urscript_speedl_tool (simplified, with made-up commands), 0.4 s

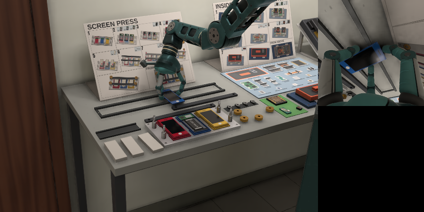R 35 720 1490, 0 100 0, 52 0 86, 64, tips 0 -41 152, 35 20 152, -35 20 152. Base. Camera 1596, 0 46 89, 100 -1 0

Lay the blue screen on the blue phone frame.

speedl(in_tool([-0.003, -0.001, -0.012, 0.00, 0.00, 0.00]), a=5)
rq_move(180)
set_thumb([0.000, 0.031, -0.006])
set_index([-0.039, -0.021, -0.010])
set_middle([0.038, -0.023, -0.011])
set_base([0.001, 0.000, 0.000])
